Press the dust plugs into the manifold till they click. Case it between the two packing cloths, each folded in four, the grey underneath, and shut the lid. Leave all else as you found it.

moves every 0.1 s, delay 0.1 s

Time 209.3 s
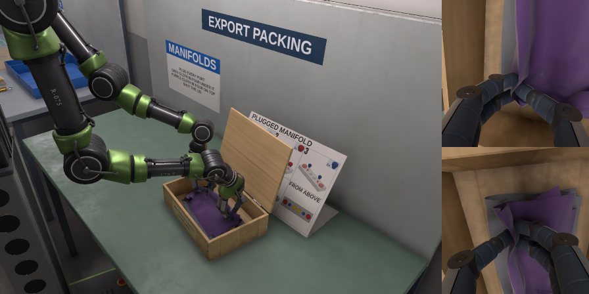C533 R511705463500600500416500446000t500491645i512507646m488505646e418623425 L491705495531595510421531447000t500508645i512495647m488494646e411609512

hold
Rt500520489i500485492m500484492 L499499500t500480489i500517490m500515492
R500498500t500509494i500495496m500494496 Lt500491494i500507495m500505496
Rt500494499i500508499m500508499 L500498501t500506500i500491499m500492500
R500497501t500487501i500514500m500515500 L500498501t500514501i500484500m500485501
R501498502t500485502i500515501m500517501 L501497502t500517502i500483500m500485501
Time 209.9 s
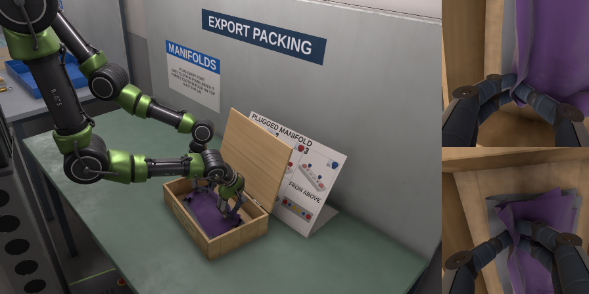C533 R511704463500600500416500446008t500487644i512512645m488511645e418623425 L491705496530595510421531447006t500512644i512489646m488488646e411608513

R502496503t500490502i500510502m500511502 L502496502t500512502i500489501
R502490502502500501500t500496501i500504501m500504501 L502490502t500506501i500496500m500496500
R502482502503500502500 L502482502
R500474500504500502500t500501500i500499500 L499474501
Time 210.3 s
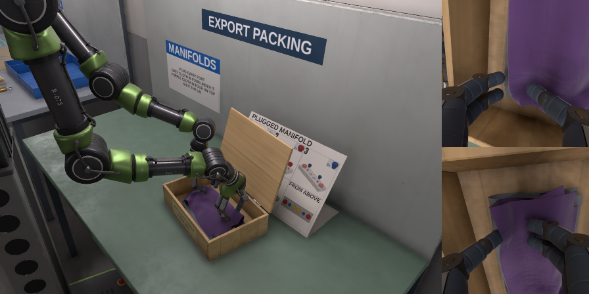C533 R513702463499600501416500446027t500477646i512522647m488521647e419623426 L492702496530595510421531447028t500523646i512479647m488478646e411609513

R497470499504500503500t500501500 L496470499t500499500
R495467497504500503500 L495467498
R494468497504500503500 L494468498
R496477498 L496477499
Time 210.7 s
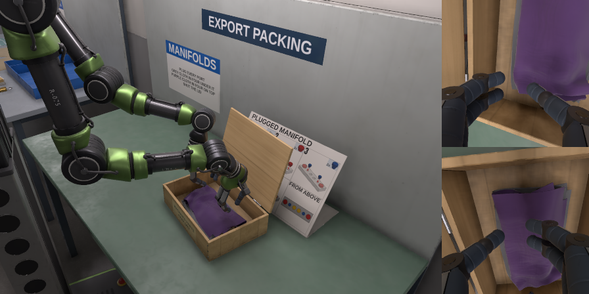C533 R512692463496600506416500446026t500478646i512521647m488521647e417624425 L491692496531595509421531447027t500522646i512479646m488478646e405612514

L497488499
R499495500
hold
hold
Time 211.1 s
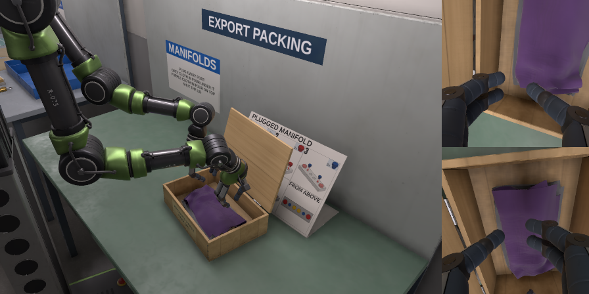C533 R511689463495600507416500446026t500478646i512521647m488521647e416624424 L491689495530595510421531447027t500522646i512479646m488478646e404613514

hold
hold
L498499501
hold
L499499501
L499499501
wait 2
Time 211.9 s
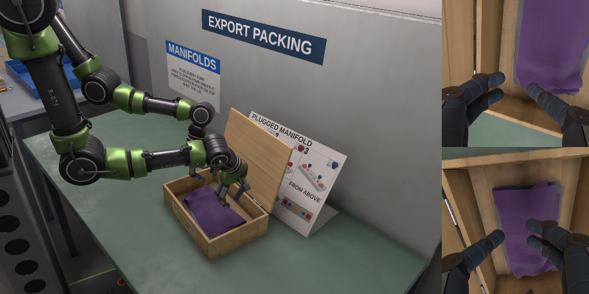C533 R511689462495600507416500446026t500478646i512521647m488521647e416624424 L491689496530595510421531447027t500522646i512479646m488478646e404613514

R499486503499499499500 L493494506500500498500
R501472507498497499500 L488488511500500495500
R503457516498493498500 L481482518499500493500
R506448523499490499500 L477478522499501491500
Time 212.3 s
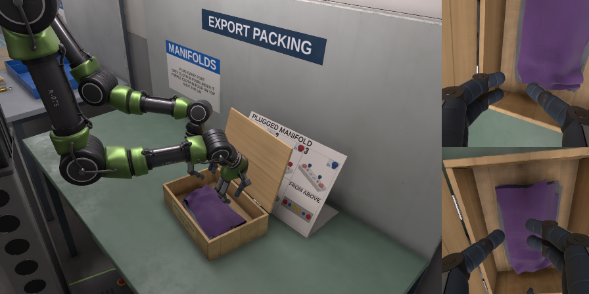C533 R512682464496600506418500443026t500478646i512521647m488521647e417624425 L489686498534593509423534446027t500522646i512479646m488478646e398616515

R508442529499487499500 L473474526499501489500
R509440532500486499500 L472472528499501488500
R510440533500486499500 L471471528500501487500
R510440533501486500500 L471471529500501487500
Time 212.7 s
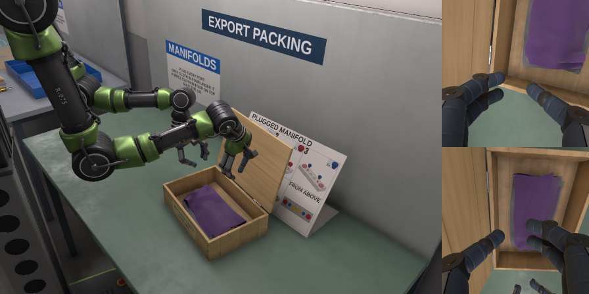C533 R515665473497600505426501433026t500478646i512521647m488521647e423623427 L481678506545589507426541447027t500522646i512479646m488478646e385620519

R511439532501486500500 L470471529500500487500
R512439532501487500500 L471471528499500488500
R515441532500488500500 L472473527499500488500
R519445533499489499500 L473474526499501489500
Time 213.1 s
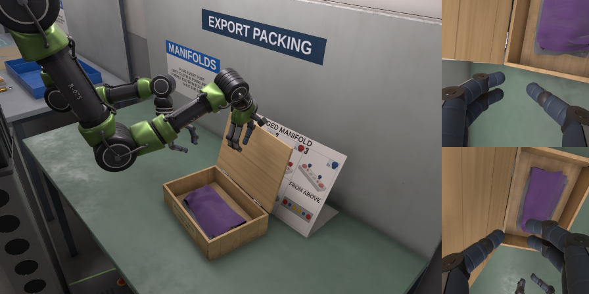C533 R519645484496600505437501422026t500478646i512521647m488521647e434620433 L472668516557582506433551447027t500522646i512479646m488478646e368623521

R525456534498492498500 L476477524500501490500
R529469533497495497500 L478478521500501491500
R529485529497497497500 L481481518500500492500
R524496523 L484484515500500493500
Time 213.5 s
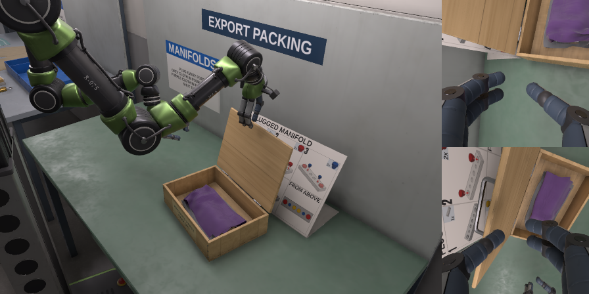C533 R529631496498600501444500417026t500478646i512521647m488521647e451612444 L464660524567574505439559447027t500522646i512479646m488478646e353624520

R515502513499500498500 L489489510500500495500
R507501506
R502500501500500499500
hold
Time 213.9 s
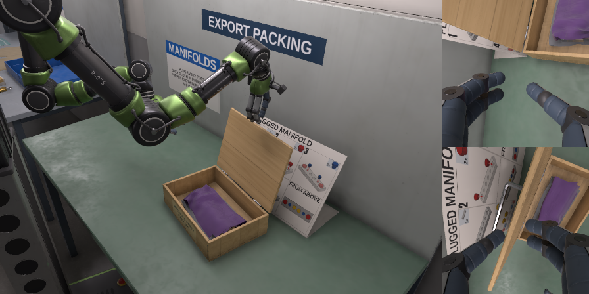C533 R534632499500600500445500417026t500478646i512521647m488521647e454609446 L462657527570571504441561447027t500522646i512479646m488478646e349623519

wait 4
L499500499
hold
hold
R498512499
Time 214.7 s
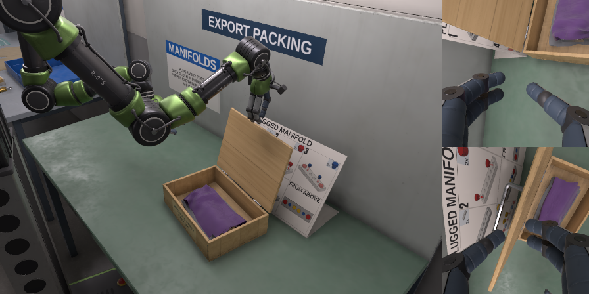C533 R534632499500600500445500417026t500478646i512521647m488521647e454609446 L462657527570571505441561447027t500522646i512479646m488478646e349623519

R497524497
R490527493
R483521488
R473511482499500501500
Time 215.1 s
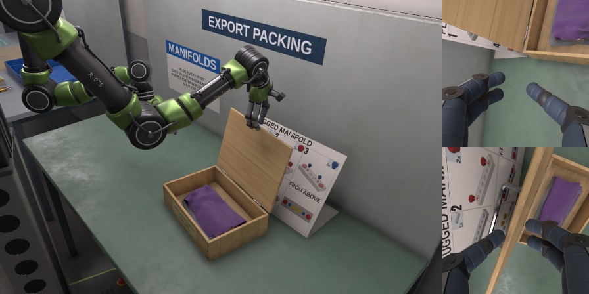C533 R532639498500600500445500417026t500478646i512521647m488521647e451611445 L462657527570571504441561447027t500522646i512479646m488478646e349623519

R466504478498500502500
R463499476496500505500
R463498476495500507500
R467499479495500508500
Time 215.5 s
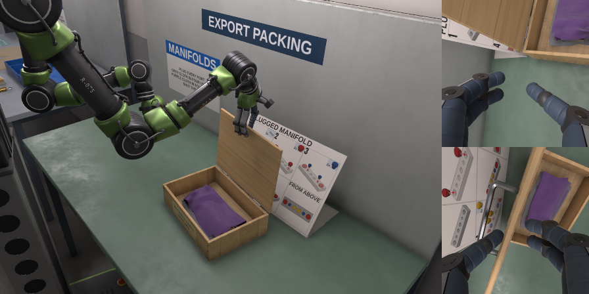C533 R522640491497600498445496417027t500477646i512521647m488521647e444616440 L462657527570571505441561447027t500522646i512479646m488478646e349623519

R472498482495500508500
R482488488496500506500t500502499
R492477495497500505500
R506474505495500507500
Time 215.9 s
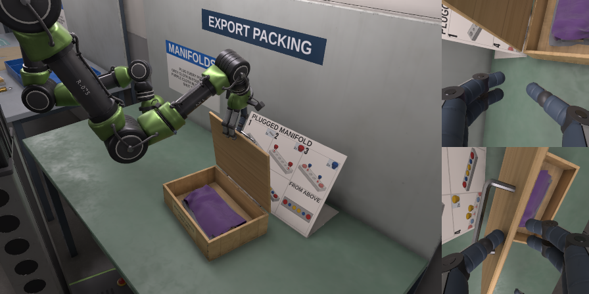C533 R513639486489599493445488417026t500478646i512521647m488521647e440617438 L462657527570571505441561447027t500522646i512479646m488478646e350623519

R518480513493500511500
R527489518491500514500t500499500
R531497521490500514500
R529504519492500512500
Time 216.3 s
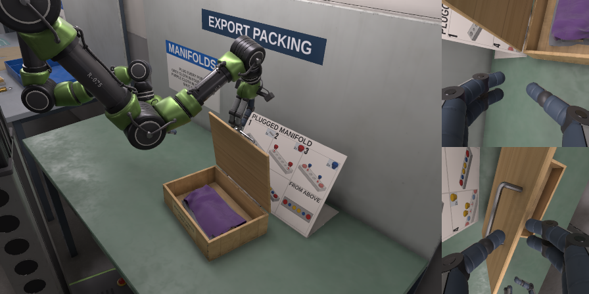C533 R521633491474595484448472419026t500478645i512521647m488521647e456608447 L462657527570571505441561447027t500522646i512479646m488478646e350623519

R524508516494500508500
R515506510497500504500
hold
R501500501500500500500
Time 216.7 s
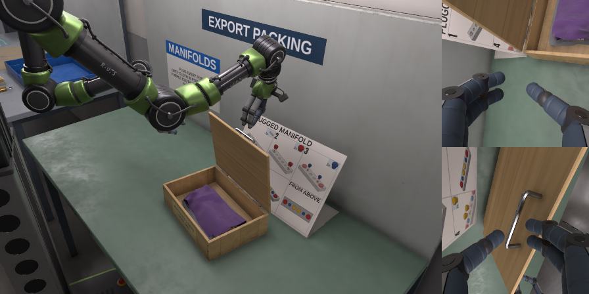C533 R527635495467592479451464421026t500478645i512521647m488521647e463601452 L462657527570571505441561447027t500522646i512479646m488478646e349623519

hold
hold
hold
hold
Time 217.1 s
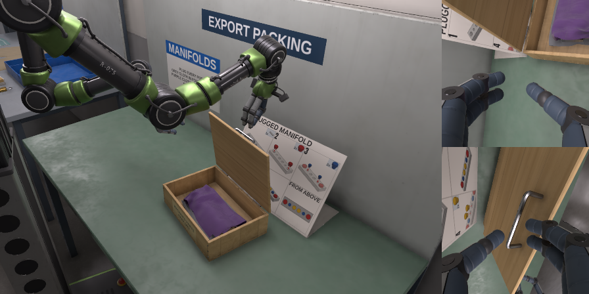C533 R527635495467592479451464421026t500478645i512521647m488521647e464601452 L462657527570571505441561447027t500522646i512479646m488478646e349623519

R497507498
R494514496
R491520495
R491522494
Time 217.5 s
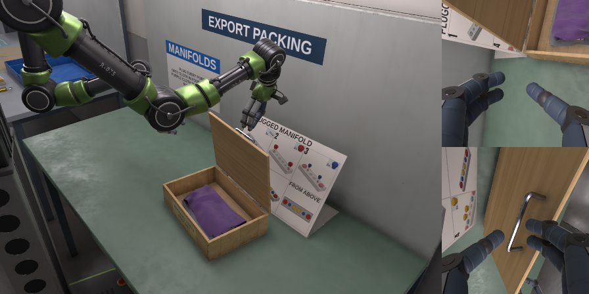C533 R526639494467592479451464421026t500478645i512521647m488521647e462602451 L462657527570571505441561447027t500522646i512479646m488478646e349623519

R491521495
R493517496
R495511497
hold
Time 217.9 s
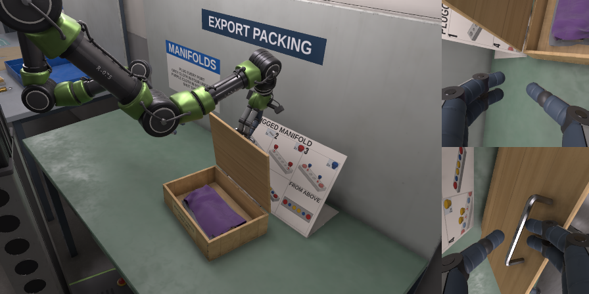C533 R524645493467592479451464421026t500478645i512521647m488521647e459605450 L462657527570571505441561447027t500522646i512479646m488478646e349623519

hold
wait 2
Rt500504501i500495500m500495500
R499500499
Rt500504500i500499500m500495500
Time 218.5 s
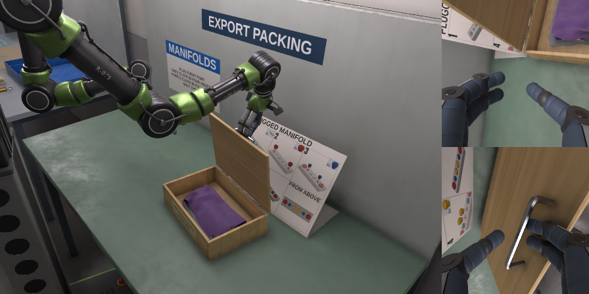C533 R524645493467592479451464421023t500479646i512520647m488519647e459605450 L462657527570571505441561447027t500522646i512479646m488478646e349623519

R499500500t500506500m500494500
Rt500506500m500495500
Rt500505500m500495500
Rt500501499i500497499m500499499
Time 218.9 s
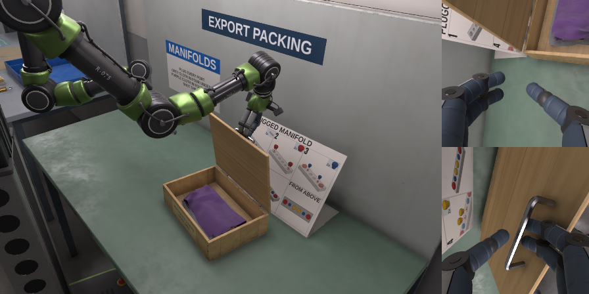C533 R524646493467592479451464421015t500485646i512520647m488513647e459605449 L462657527570571505441561447027t500522646i512479646m488478646e349623519

Rt500503498i500495499m500498499
Rt500506497i500492498m500496498
Rt500506497m500495498
Rt500505498i500493498m500495498
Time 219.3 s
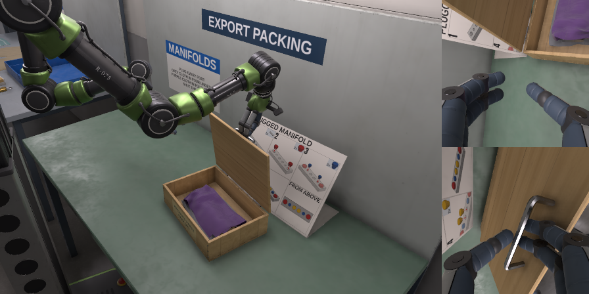C533 R524646493467592479451464421006t500490644i512517647m488509645e459605449 L462657527570571505441561447027t500522646i512479646m488478646e349623519

Rt500502500i500495499m500499500
hold
Rm500499500
Ri500495498m500498499
Rt500503499
R494499496501500499500
R485499490502500497500t500504498i500494498m500498499
R472501482504500495500t500505498m500497499
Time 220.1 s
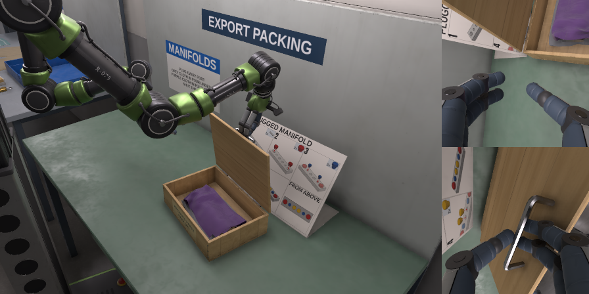C533 R523646492468592479450465421005t500490644i512516646m488508645e457607448 L462657527570571505441561447027t500522646i512479646m488478646e349623519

R461503475505500493500i500494498
R453507470506500492500t500505498
R450511468506499491500t500504499i500497499
R450517468506499491500t500502499i500498500
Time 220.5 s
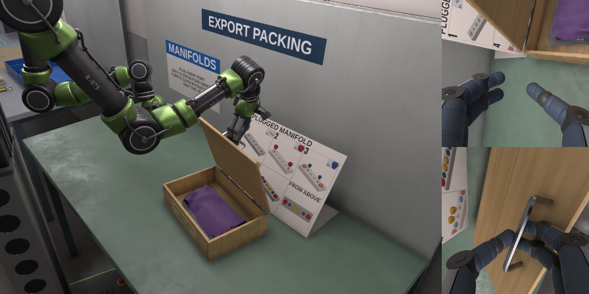C533 R511648485476596485448474419001t500492644i512513646m488506644e440617438 L462657527570571504441561447027t500522646i512479646m488478646e349623519

R452522469506500490500i500499500m500500501
R455528471506500491500
R457533472506500491500i500498499m500499500
R460537474505500492500t500500501i500499500m500501501
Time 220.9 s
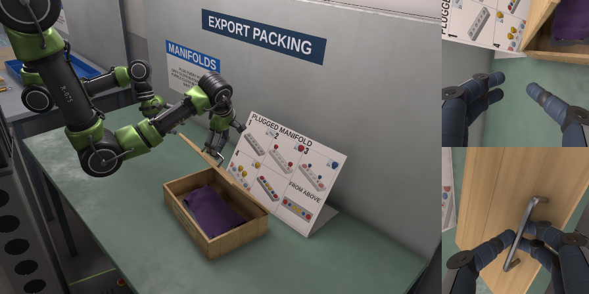C533 R496656475487599492446486417001t500492643i512514646m488506645e417623426 L462657527570571504441561447027t500522646i512479646m488478646e350623519

R463541476504500494500m500501500
R468544479502500496500
R472546482i500497499m500499500
R477545485
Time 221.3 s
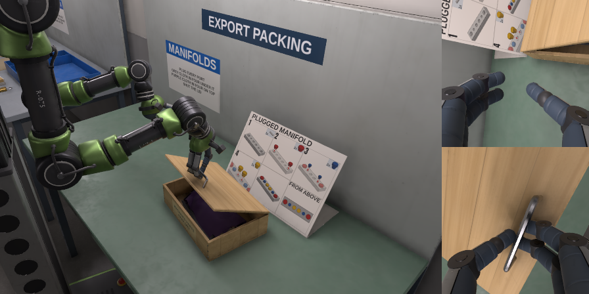C533 R484670467493600496445493417001t500492644i512514646m488507645e399623417 L462657527570571505441561447027t500522646i512479646m488478646e350623519

R482542488t500497501i500495500m500503501
R487535491m500504501
R492522495i500495500
Ri500495500
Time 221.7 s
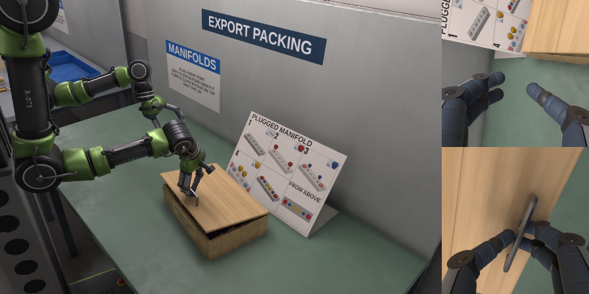C533 R479682464494600496445493417003t500490645i512513647m488508646e394622415 L462657527570571505441561447027t500522646i512479646m488478646e350623519

Ri500494499
hold
Ri500494498
R499500500
R499501500i500494497
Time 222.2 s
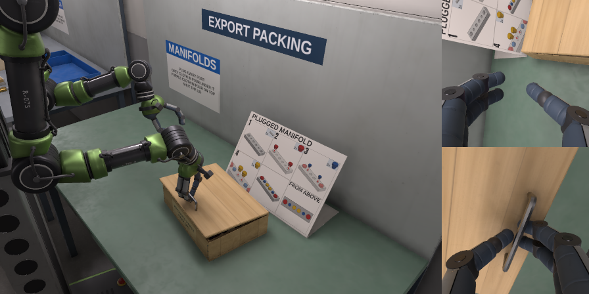C533 R478685463494600496445493417004t500489645i512511648m488510646e393622415 L462657527570571505441561447027t500522646i512479646m488478646e350623519

R499502500
R499503500
R499503500
R499503500
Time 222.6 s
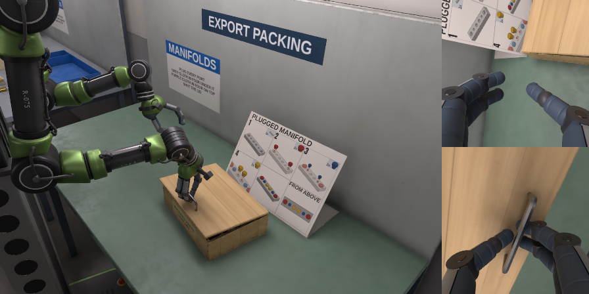C533 R478686463494600496445493417003t500489645i512509647m488510646e393622415 L462657527570571505441561447027t500522646i512479646m488478646e350623519

R499503500
R499503500i500497498
R499503500
R499503500
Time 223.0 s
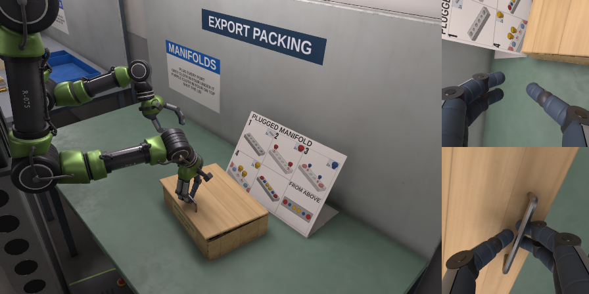C533 R477687463494600496445493417003t500489645i512509646m488510646e393622415 L462657527570571505441561447027t500522646i512479646m488478646e350623519

R499504500i500498499
R499504500
R499503500
R499503500
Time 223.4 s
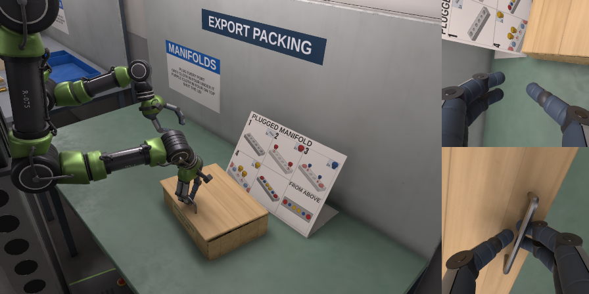C533 R477689463494600496445493417003t500489645i512510646m488510646e393622415 L462657527570571505441561447027t500522646i512479646m488478646e350623519

R499503500
R499503499
R499503499
R499503500
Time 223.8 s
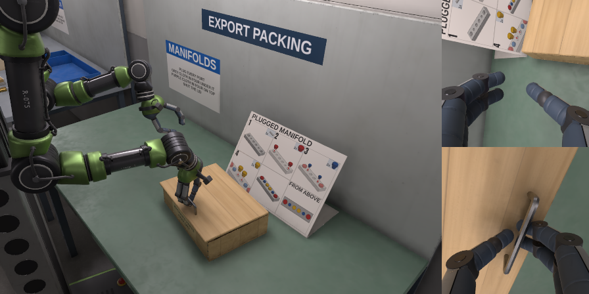C533 R477690463494600496445493417004t500489645i512510646m488510646e393622415 L462657527570571505441561447027t500522646i512479646m488478646e350623519

R500502500i500497500
R500501500
hold
Ri500497499
hold
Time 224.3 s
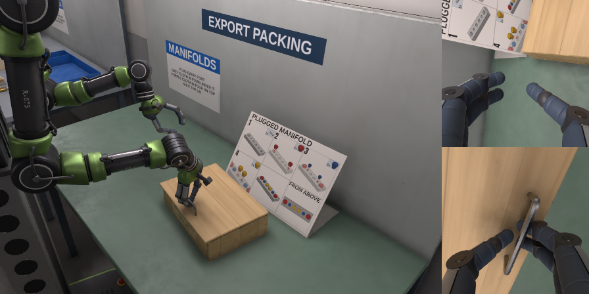C533 R477691463494600496445493417003t500489645i512510647m488510646e393622415 L462657527570571505441561447027t500522646i512479646m488478646e350623519

hold
Rt500494500i500504499m500506500
Rt500485500i500514499m500514500
Rt500485500i500517499m500515500
Rt500489500i500515500
Ri500507500
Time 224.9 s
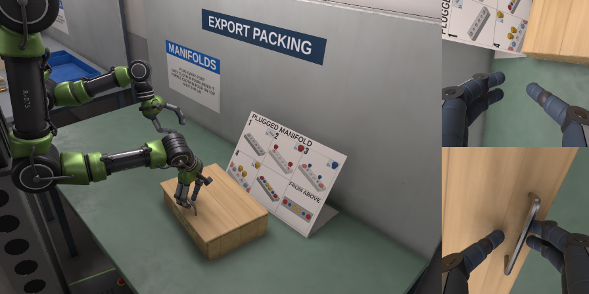C533 R477691463494600496445493417032t500475645i512524646m488524646e393622415 L462657527570571505441561447027t500522646i512479646m488478646e350623519

Ri500502501
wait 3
R499499500
hold
hold
R499496500
R501488501
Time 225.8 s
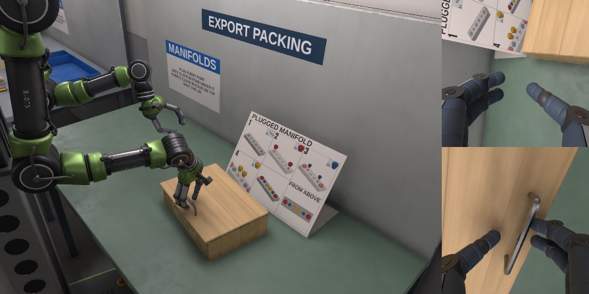C533 R477690463494600496445493417036t500473645i512526647m488526647e393622415 L462657527570571505441561447027t500522646i512479646m488478646e350623519

R502477502
R504465503
R505456504
R506452504
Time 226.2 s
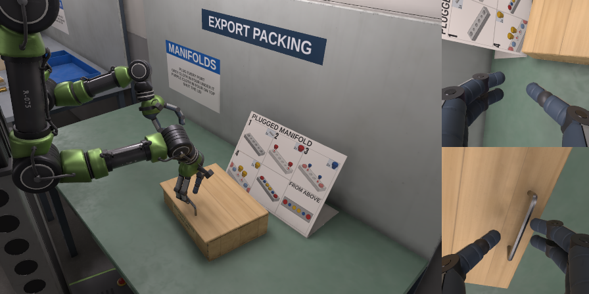C533 R478683464494600496445493417036t500473645i512526647m488526647e394622415 L462657527570571505441561447027t500522646i512479646m488478646e350623519

R506452504
R506456504
R505463503
R503477502
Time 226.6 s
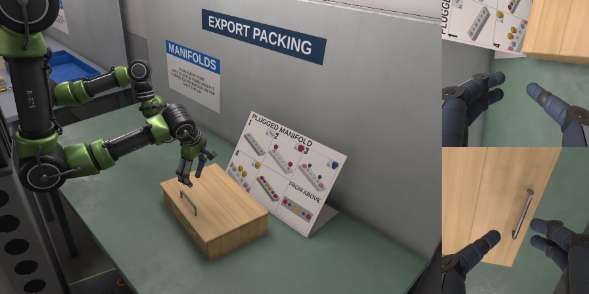C533 R481666465494600496445493417036t500473645i512526647m488526647e397623417 L462657527570571505441561447027t500522646i512479646m488478646e350623519

hold
R499496500
hold
hold
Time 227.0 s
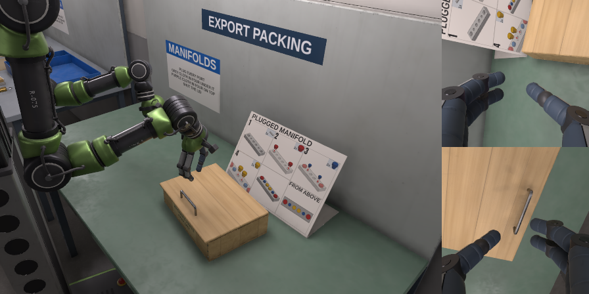C533 R481663466494600496445493417036t500473645i512526647m488526647e398623417 L462657527570571505441561447027t500522646i512479646m488478646e350623519

hold
hold
hold
hold
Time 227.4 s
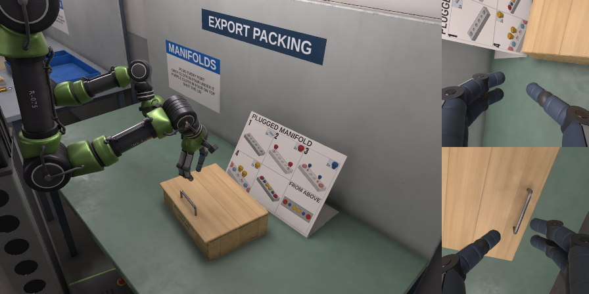C533 R481663466494600496445493417036t500473645i512526647m488526647e398623417 L462657527570571505441561447027t500522646i512479646m488478646e350623519

hold
hold
hold
hold
